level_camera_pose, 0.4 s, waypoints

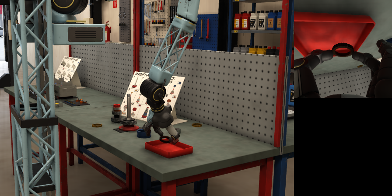R 89 486 1763, 23 85 48, -65 -23 72, 46, tips 0 -36 159, 30 95 176, 0 33 162, -30 95 176. Camera 544, 0 17 99, 100 -1 0
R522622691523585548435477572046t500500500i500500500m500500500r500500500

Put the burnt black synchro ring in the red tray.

R522630690524585547435478573031t500503499m500496498r500500499
